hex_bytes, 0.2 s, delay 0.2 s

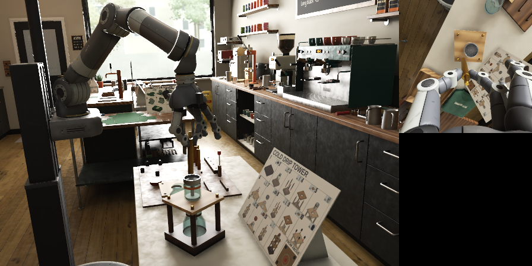R -41 277 1011, 2 100 4, 71 -4 70, 10, tips 0 -18 175, 30 95 176, 0 16 177, -30 95 176. Base. Camera 1427, -1 25 97, 100 4 0

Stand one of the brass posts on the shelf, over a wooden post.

7B879D967800800800FFF800800800800800800800800800800800800800800800
